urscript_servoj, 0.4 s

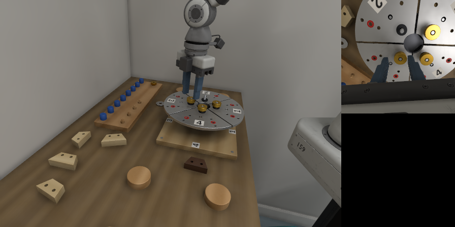R joints 30 22 119 0 39 117, 448 -222 132, 0 0 -100, -55 84 0, 38. Torso joints 554. Base. Camera 575 338 388, -10 -86 -51, -99 9 6
servoj([0.5226, 0.3871, 2.0771, 0.0035, 0.6783, 2.0363])
rq_move(166)
set_torso([0.554])
set_base([0.000, 0.000, 0.0000])

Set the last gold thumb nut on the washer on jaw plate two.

servoj([0.6234, 0.4827, 1.8815, 0.0036, 0.7786, 1.4536])
